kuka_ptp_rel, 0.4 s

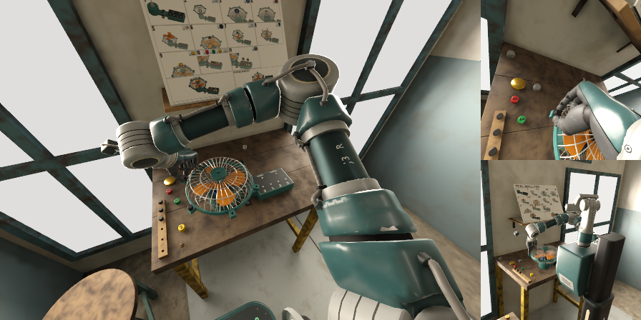R joints 111 17 -106 108 76 -93 118, 464 19 129, 0 -1 -100, 87 -50 0, 4, tips 15 34 124, 16 60 126, 7 45 63, -10 43 56, -22 42 51. Torso joints 563. Base. Head -21 43. Camera 70 -31 499, 71 -26 -66, -36 -93 -2

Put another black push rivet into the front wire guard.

GRIP(7.0)
SET_thumb({thumb_x -0.3, thumb_y -3.1, thumb_z 0.3})
SET_index({index_x -1.1, index_y 2.6, index_z 0.3})
